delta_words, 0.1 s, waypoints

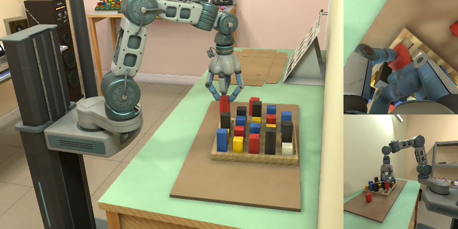R 152 545 1297, 0 100 0, 94 0 -34, 28, tips 0 -25 158, -16 0 128, 0 22 158, 22 0 96. Base. Camera 1536, -3 42 91, 100 7 0

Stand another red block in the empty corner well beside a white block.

R right 15 down 30 away 7 ccw 5 close 14t500504499i496500496m500494498r501500502 B500500500
